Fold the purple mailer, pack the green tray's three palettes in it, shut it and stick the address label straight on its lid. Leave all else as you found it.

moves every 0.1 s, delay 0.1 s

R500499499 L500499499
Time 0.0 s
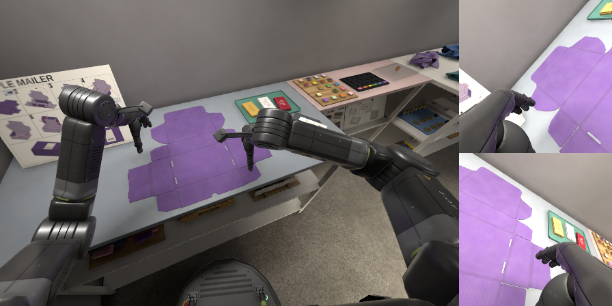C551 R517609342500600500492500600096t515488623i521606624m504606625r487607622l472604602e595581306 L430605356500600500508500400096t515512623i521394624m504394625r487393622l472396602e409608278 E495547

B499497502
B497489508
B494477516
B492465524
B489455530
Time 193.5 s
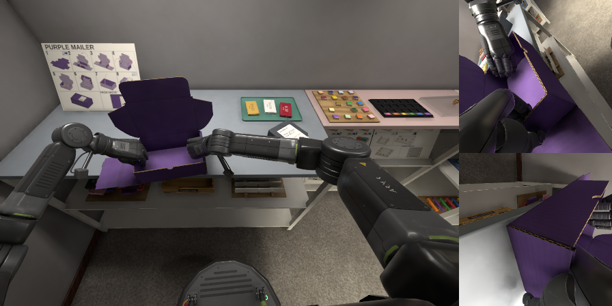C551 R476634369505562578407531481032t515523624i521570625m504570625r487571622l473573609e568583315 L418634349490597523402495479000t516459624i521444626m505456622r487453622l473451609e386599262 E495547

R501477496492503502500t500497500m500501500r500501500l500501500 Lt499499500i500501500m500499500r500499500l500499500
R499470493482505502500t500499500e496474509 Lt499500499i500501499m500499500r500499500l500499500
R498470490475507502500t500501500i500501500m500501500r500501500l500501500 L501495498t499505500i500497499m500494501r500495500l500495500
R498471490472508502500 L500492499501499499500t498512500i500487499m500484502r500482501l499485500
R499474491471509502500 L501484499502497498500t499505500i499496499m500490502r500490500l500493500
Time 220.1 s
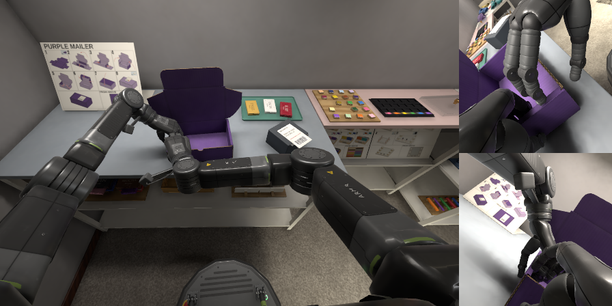C551 R450623354470584544473448581051t515514625i521580625m504580625r487580622l473583609e551589312 L444634372495600500400495494005t516462624i521441626m504441624r488441621l473443609e413584299 E495547

R525467493t500498500i499494500m500501500r500502500l500501500e524483508 L500498498t499501500i501500500m499500500r500499500l500499500
R542464492t501501500i500507501m500498500r500498500l500499500e540480508 L500494498i500501500m500501500r500501500
R557469492499500499500t501498500i500515502m500502500r500502500l500501500e555481504 L502482497500499500500m500500499r500499500
R565474492498499499500t500502500i500510501m500498500r500498500l500499500e563482498 L503465497500498500500r500501500
R571481492497498498500t500497500i500510500m500503500r500503500l499503500e570481490 L502453494500493500500t500505499i500496499m500495500r500494500l500495500
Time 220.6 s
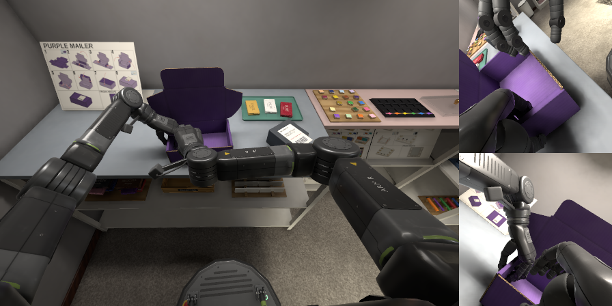C551 R468609350471586542472450582051t515513625i521577625m504580625r487581622l473584609e572581314 L444630371495600500400495494008t516463624i522440626m504441624r488441621l473443609e411583297 E495547

R574489493496497496500t500501500i500502500m500499500r500499500l499500500e575480482 L501449490500488500500t500503499i500497499m500497500r500499500l500497500
R575494493495496495500t500497500i500505500m500504500r500504500l500503500e575478474 L500456479500482500500t500505499i500495499m500495500r500496500l501497500
R574495493495496495500e573476467 L500468466500478499500t500505500i500496500m500497500r500497500l500492500
R574495493495496496500t500497500m500504500e569473459 L500478455501475498500t500506501i499496500m500496501r500495501
R574495493495496496500l500501500e566473450 L500482449501473498500r500496501l499493500
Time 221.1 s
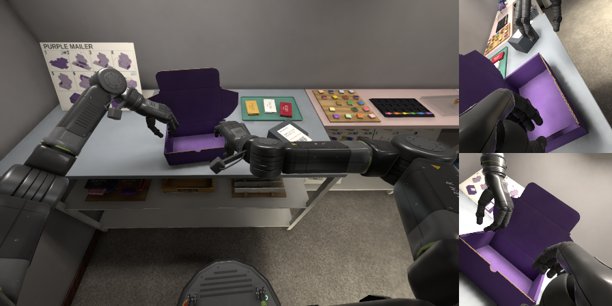C551 R503604346475590535464458583058t515511625i521584626m504583625r487584622l473587609e607570300 L443610362495600499405495468019t515469623i522435625m504435624r488436621l473435610e394584286 E495547

R575495494495496495500t500498500i500501500r500501500l500501500e559470444 L501482446501472498500t500504501i499497500m500497501r500496501l500496500
R576495494495496495500t500498500 L501482445500472498500
R575496494495496495500t500498500i500502500m500502500r500502500l500501500 L502482446500472498500t500503500i500498500m500497500r500497500l500497500
R574496493495497495500 L501482447500473498500m500498500
R574496494495497495500t500498500i500502500r501502500l500501500 L501485453500476498500
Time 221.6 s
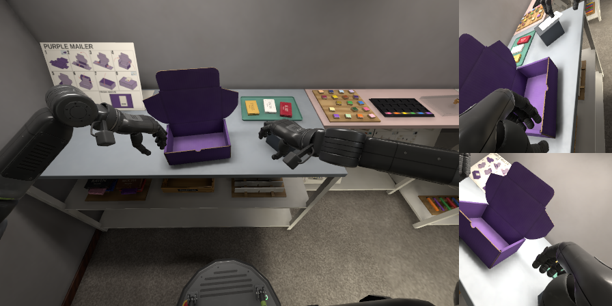C551 R537603344479594527456467584062t515508625i521585626m504585625r487586622l473588609e629559277 L443603339498600500427498431027t515474624i521432625m504432625r488431622l473429609e380584269 E495547

R574495494495496496500l500501500 L500488463500481498500
R575496494495496496500t500498500i500502500m500501500r500502500l500502500 L501493477500487499500
R575496494495496495500r500501500 L500496490
R574496494495496495500t500498500m500502500r500502500 L500499498
R574495495495496495500r500501500l500501500
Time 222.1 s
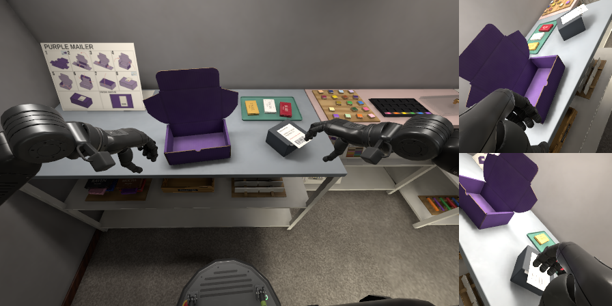C551 R577601340486597517449478583066t515506625i521588626m504587625r488588622l473590609e638552245 L444597323500600501450501413029t515476624i521431625m504431625r488430622l473428609e373580259 E495547

R573496494495495495500i500501500m500502500r500502500l500501500e502500479
R572496494495495495500t500499500r500501500l500501500e501503487
R566496494495496496500
R553496495496497496500
R532498497
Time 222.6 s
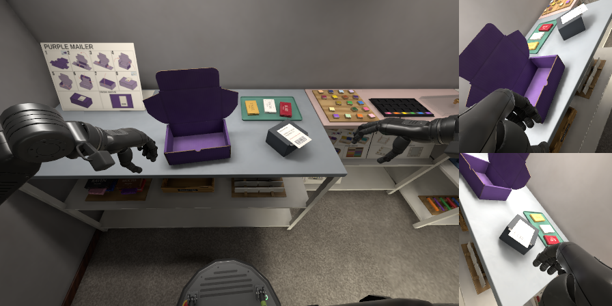C551 R612599337492599509442488581069t515505625i521589626m504589625r488590622l473591608e638553238 L444597323499600501450500414029t515476624i521431625m504431625r488430622l473428609e373580260 E495547

R515499499
hold
R499499501499500499500
hold
hold
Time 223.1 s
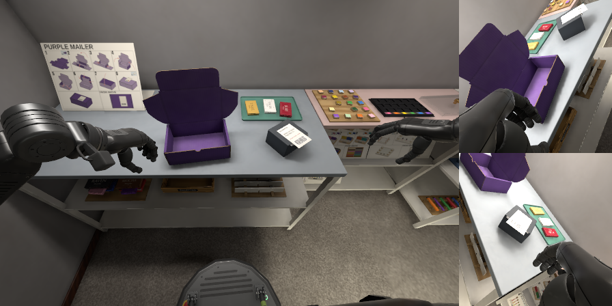C551 R619599337494600507441491580069t515505625i521589626m504589625r488590622l473591608e638553239 L444598323499600500450500414029t515476624i521431625m504431625r488430622l473428609e373580260 E495547

hold
hold
R498499500 L498500500
R497499500 L498500501
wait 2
L499500500
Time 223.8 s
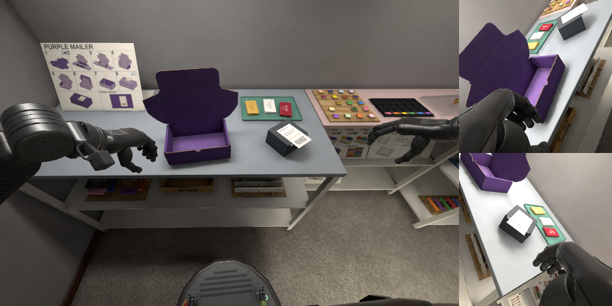C551 R618599337494600507441491580069t515505625i521589626m504589625r488590622l473591608e638553239 L443598324500600500450500414029t515476624i521431625m504431625r488430622l473428609e373580259 E495547

hold
E498500
E481497
E451493
E419488
E398485
E398485
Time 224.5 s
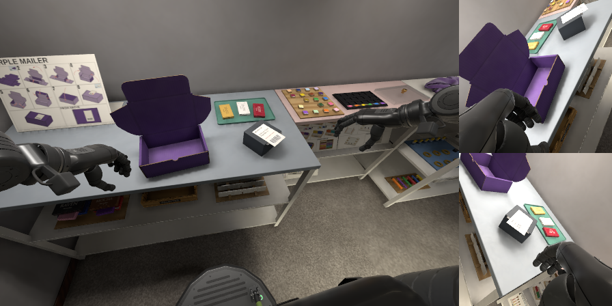C548 R587600363492600505422491562069t515505625i521589626m504589625r488590622l473591608e632553274 L422598305499600500474500403029t515476624i521431625m504431625r488430622l473428609e371581225 E480544

E420488
hold
hold
hold
hold
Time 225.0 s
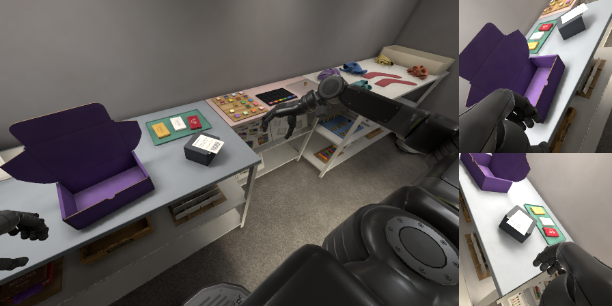C545 R548600381491600503408491539069t515505625i521589626m504589625r488590622l473591608e616554308 L405599280499600500501500400029t515476624i521431625m504431625r488430622l473428609e378582189 E464542

hold
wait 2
B500499502
B502496510
B504491523
B506486536
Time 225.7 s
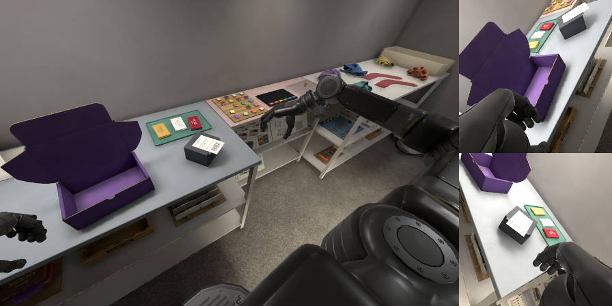C545 R548600382491600503408491538069t515505625i521589626m504589625r488590622l473591608e616554309 L405599280499600500502500400029t515476624i521431625m504431625r488430622l473428609e379582190 E464542

R500501502 B507481548
B509477558
B511474566
B513471573
B514470578
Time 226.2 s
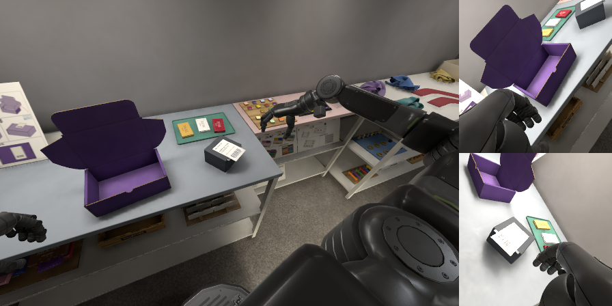C545 R548600382491600503408491538069t515505625i521589626m504589625r488590622l473591608e616554309 L405599280499600500502500400029t515476624i521431625m504431625r488430622l473428609e378582189 E464542

B514469579
B513469579
B513470578
B513472573
B511474566
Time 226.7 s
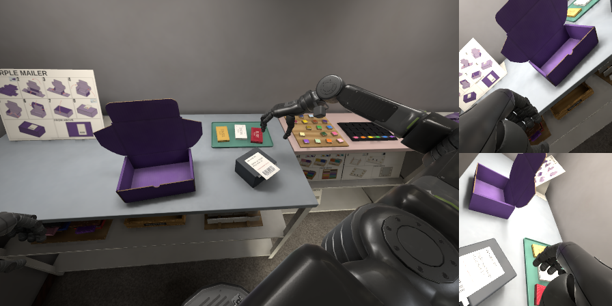C545 R548601381491600502408491538069t515505625i521589626m504589625r488590622l473591608e615554308 L405599280499600500502500400029t515476624i521431625m504431625r488430622l473428609e378582189 E464542

B510477559
B508482548
B506486536
B503491524
B501496511
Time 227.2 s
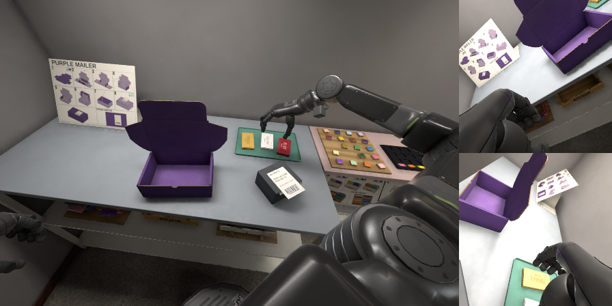C546 R548601381491600502408491538069t515505625i521589626m504589625r488590622l473591608e616554307 L405599280499600500502500400029t515476624i521431625m504431625r488430622l473428609e378582188 E464542

hold
hold
hold
hold
R506504506500499499500
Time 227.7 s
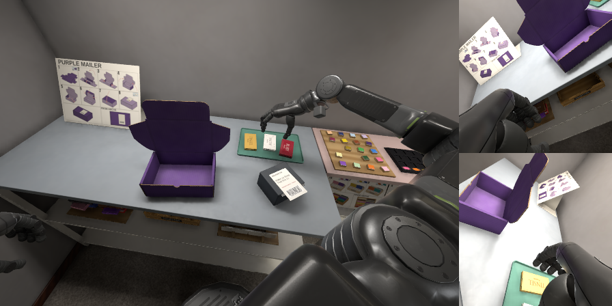C545 R548600381491600503408491538069t515505625i521589626m504589625r488590622l473591608e616554308 L405599280499600500502500400029t515476624i521431625m504431625r488430622l473428609e379582189 E464542

R514508513499499498500
R527515523499498496500
R537521532499497495500
R541526535499497495500
R540529535499497496500
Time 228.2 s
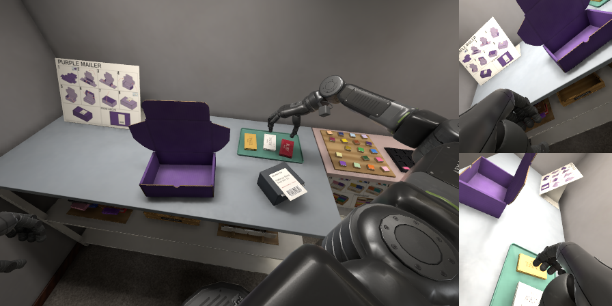C545 R562609393497600501406497535069t515505625i521589626m504589625r488590622l473591608e611554315 L405599280499600500502500400029t515476624i521431625m504431625r488430622l473428609e378582189 E464542

R535531529499498497500
R528531522500499498500
R520526515
R513518509
R506509504
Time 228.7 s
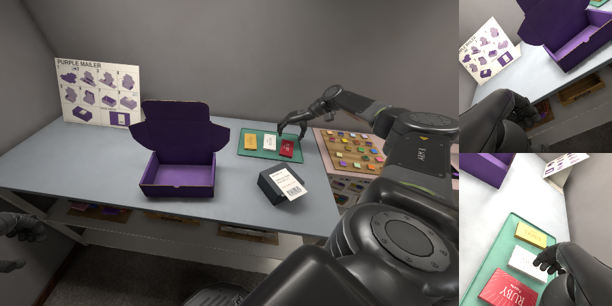C545 R575623403499600500406499533069t515505625i521589626m504589625r488590622l473591608e603557324 L405599280499600500502500400029t515476624i521431625m504431625r488430622l473428609e378582188 E464542

R502502501
hold
hold
hold
R499507499
R499516499i500501500
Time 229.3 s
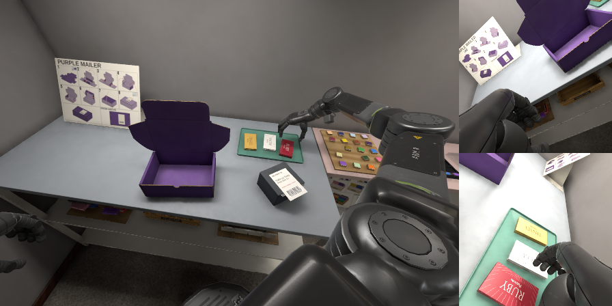C545 R576624404499600500406500533069t515505625i521589626m504589625r488590622l473591608e602557325 L405599280499600500502500400029t515476624i521431625m504431625r488430622l473428609e378582188 E464542

R499524498
R499525499
R500522499
R500517499
R500511499
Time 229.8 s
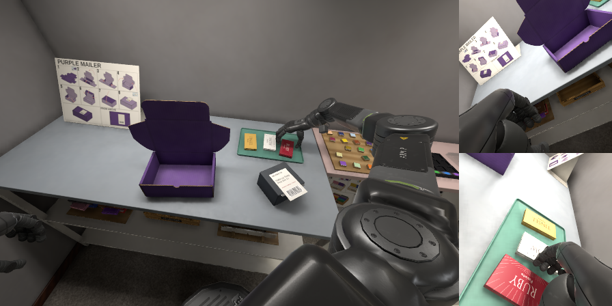C545 R576636403500600500406500533070t515504625i521589626m504589625r488590622l473591608e600561327 L405599280499600500502500400029t515476624i521431625m504431625r488430622l473428609e378582188 E464542

R499507499
R499503499
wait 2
Rt500501500i500498500m501498500r500498500l500498501
Rt500503500i500499500m501499500
Rt501512500i500494500m500496500
Rt501522499i500489500m500494500
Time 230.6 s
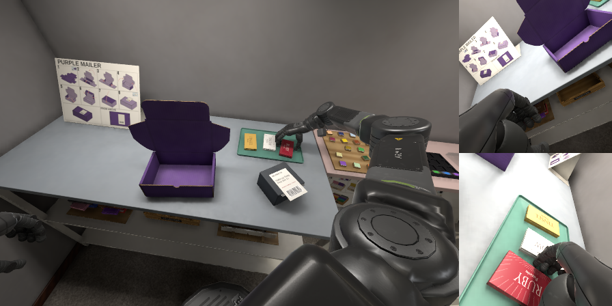C545 R576638403499600500406499533067t515506625i521588626m504588625r488588622l473590609e599562327 L405599280499600500502500400029t515476624i521431625m504431625r488430622l473428609e378582188 E464542

Rt501519498m500493499r500497500l500498500
R499499500t499494500i500501500m500499500l499500500
Rt499494500i500498500m500497500r500495500l499498500
Rr500497500
Rt500499500i500500499m500499500l500498500
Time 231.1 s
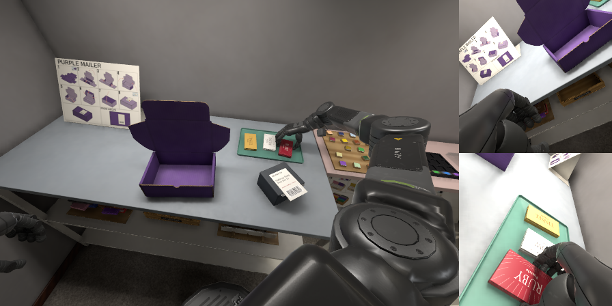C545 R576638404500600500406500533058t515511625i521584626m504584625r488584622l472588609e599562328 L405599280499600500502500400029t515476624i521431625m504431625r488430622l473428609e378582189 E464542

R499499499t500508499i500498500m500499500r500497500l501495500
Rt501519497i500493499m500497499
Rt502530494i500487499m500493499r500496500l500496500
Ri500486499r500496499
Rm500492499r500495499
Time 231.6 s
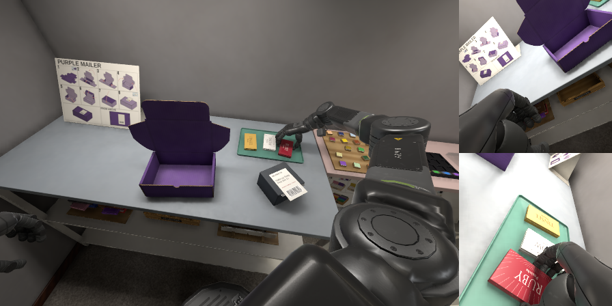C545 R575638403500600500406500533053t515515624i521583625m504583625r488583622l473582609e599562328 L405599280499600500502500400029t515476624i521431625m504431625r488430622l473428609e378582189 E464542

Rt501527494i500485498
hold
hold
R499494500t500525495i500487499
R498489500t500524495m501493499
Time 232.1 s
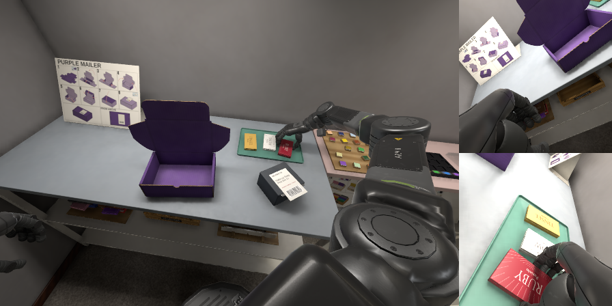C545 R575638403500600500406500533052t516515624i521582625m504583625r487582621l472582609e599562327 L405599280499600500502500400029t515476624i521431625m504431625r488430622l473428609e378582188 E464542

R495481502500499500500t500522496i499488499m501494499
R489477504500498499500t500521496
R476479511500495500500i500489499e486495512
R465486517500493500500t499520496r501496500
R460496520500492500500
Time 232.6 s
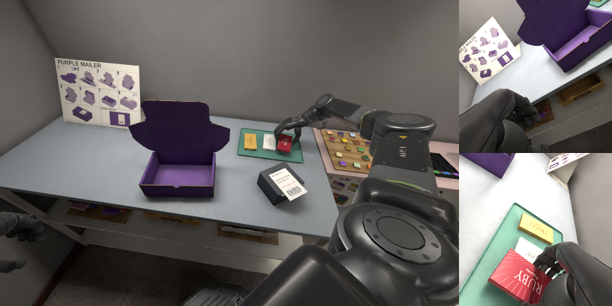C545 R569630407500600500404500529053t516515624i521583625m504583625r487582621l472582609e595560331 L405599280499600500502500400029t515476624i521431625m504431625r488430622l473428609e378582189 E464542

R464504518500493499500
R475510512500495500500t500521496m500494499r500496500
R487512506t500523496i499488499
R496510501
R499505499t500517497i500491499m500495499r500497500 L500499498
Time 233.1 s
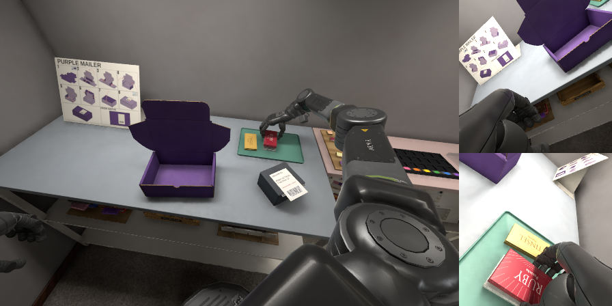C545 R557633413500600499402500521053t515515624i521582625m504583625r488583622l472582609e583564338 L405599280499600500502500400029t515476624i521431625m504431625r488430622l473428609e379582188 E464542

Rt500506500i500497500m500498500r500499500
Rt500499500i501501500m500501500r500501500l500501500
Rt500499500i500501500r500502500l500502500
Rr500501500l500501500
Rt500499500i500501500m500501500r500501500l500502500
Rt500498500i500503500m500503500r500502500l500503500
Rt500498500r500501500
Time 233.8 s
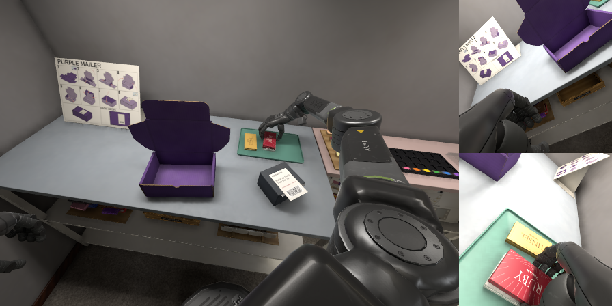C545 R557634413500600500402500521058t515512624i521585625m504585625r488585622l472585609e582565338 L405599280499600500502500400029t515476624i521431625m504431625r488430622l473428609e379582188 E464542

Rt500497500i500503500m500503500r500502500l500503500
Rt500495500r500502500l500503500
Rt500496500i500500501m500500501
Ri500499500m500499500
Rt500497500i500501500m500501500r500503500l500502499
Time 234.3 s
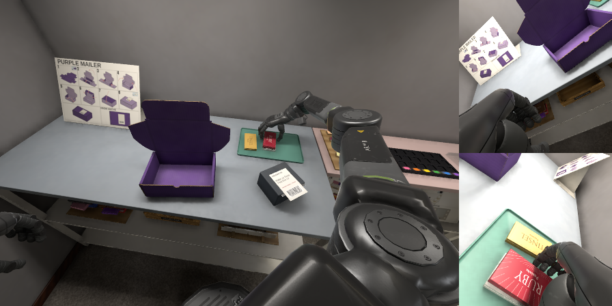C545 R557634413500600500402500521065t515507624i521588626m504587626r488587622l472589609e582565338 L405599280499600500502500400029t515476624i521431625m504431625r488430622l473428609e379582188 E464542

hold
Rm500502500
hold
R499497499l501499501
R498491499500499500500
R494484499t500501500r500499500
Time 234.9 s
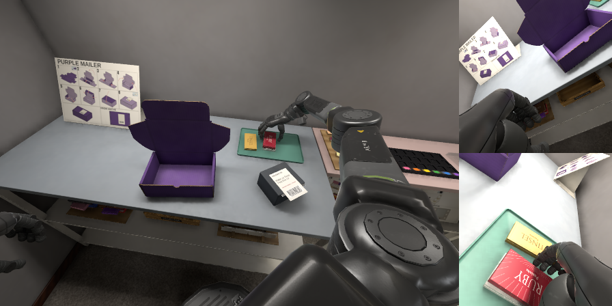C545 R557634413500600500402500521069t515505624i521589625m504589625r488590622l472591608e582565338 L405599280499600500502500400029t515476624i521431625m504431625r488430622l473428609e379582188 E464542

R483477497500497500500l499500500
R470476495501495500500l499501500
R456480494501493500500
R450486493500492500500
R456492494500493500500
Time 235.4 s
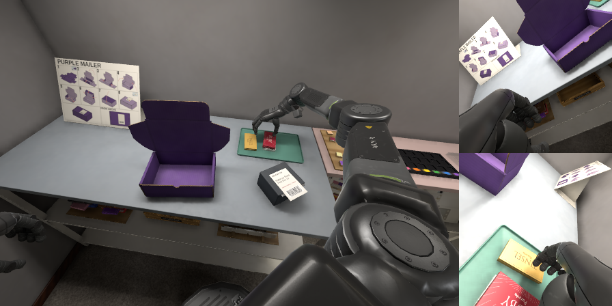C545 R543625412500600500401500513068t515505624i521589625m504589625r488589622l472591609e581560339 L405599280499600500502500400029t515476624i521431625m504431625r488430622l473428609e378582188 E464542

R470494496500496500500
R485497497500498500500
hold
hold
hold
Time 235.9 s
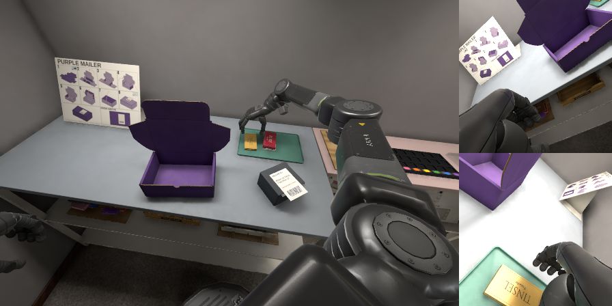C545 R533623411500600500400500507068t515505624i521589625m504589625r488589622l472591609e579560340 L405599280499600500502500400029t515476624i521431625m504431625r488430622l473428609e379582188 E464542

hold
hold
R500498499
hold
R501498499
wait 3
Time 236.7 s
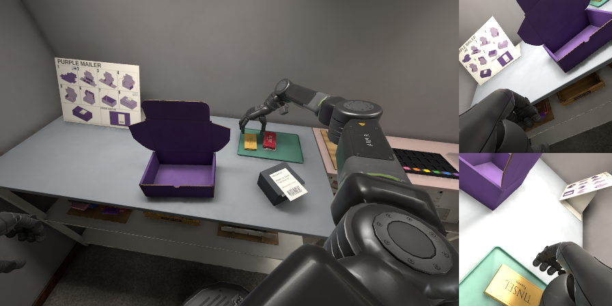C545 R533623411500600500400500507068t515505624i521589625m504589625r488589622l472591609e579560340 L405599280499600500502500400029t515476624i521431625m504431625r488430622l473428609e379582188 E464542

R499507498t500501500l500499500
R499516498r500499500
R499523498i500499500m500499500
R499524499i499500500m500499500e492508503
R500522499i500499500
R500516499i500499500m500499500
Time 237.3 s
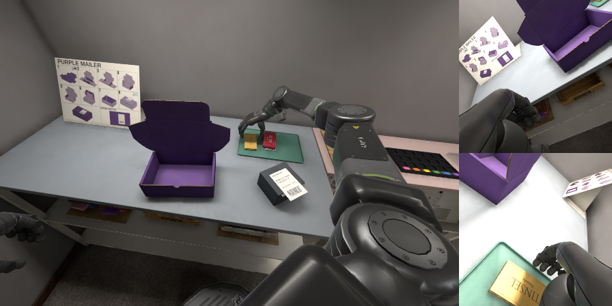C545 R533633410500600500400500507067t515506624i521588625m504588625r488588622l472590609e576564341 L405599280499600500502500400029t515476624i521431625m504431625r488430622l473428609e379582188 E464542

R500511499
R500507499
hold
R500500499
hold
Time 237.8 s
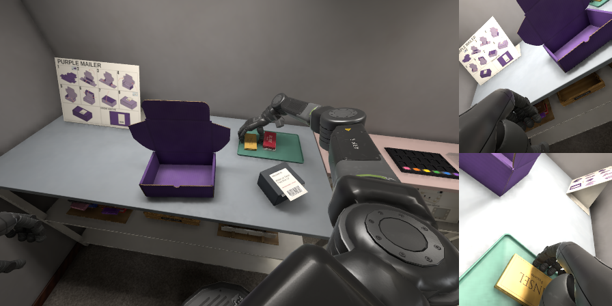C545 R533638410500600500400500507066t515506624i521587625m504587625r488588622l472590609e575566341 L405599280499600500502500400029t515476624i521431625m504431625r488430622l473428609e379582188 E464542

Rt500503500i500499500m500499500r500497500l500497501
R499499499t500511500i500495500m500497500
Rt501521499i500490500m500494500
Rt501524497i500487499m500492499
Rt500497500i500501500m500499500r500497500l500498500
Rt499501500i500497500m500499500r500494500l500494500
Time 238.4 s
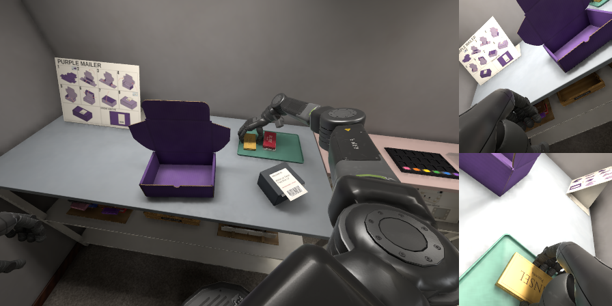C545 R533638410500600500400500507054t516516624i521584625m504585625r488585622l472586610e575566341 L405599280499600500502500400029t515476624i521431625m504431625r488430622l473428609e379582188 E464542

Rt500507499i500494500m500497500
Rt501518497i500490499m500496499r500499500
Rt502528494i500486499m500493499r500498500
Rt501527494m500494499
Rt501527494i499485498
Rt501528494i499484498m500493499
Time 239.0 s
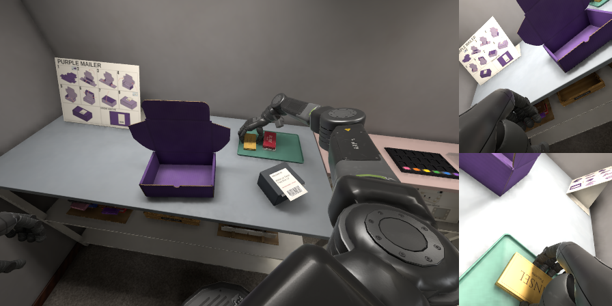C545 R533638410500600500400500507052t516516624i521583626m504584625r487583622l472581610e575566341 L405599280499600500502500400029t515476624i521431625m504431625r488430622l473428609e379582188 E464542

Rt501528493i499483498
hold
hold
R499493499t500526494i500484498
R500486499
R502475500t500523495i500486499m500494499
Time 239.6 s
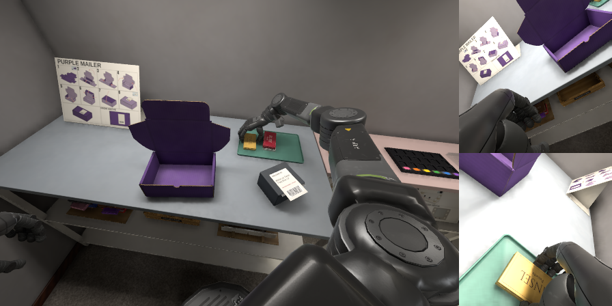C545 R533636410500600500400500507052t516516624i521583625m504584625r487583622l472581610e576565341 L405599280499600500502500400029t515476624i521431625m504431625r488430622l473428609e379582188 E464542

R509468500500501500500
R522471499500504500500t500522495
R537481499500507500500
R547493499500508500500t500523495
R548501499500507500500t500524495i500485498
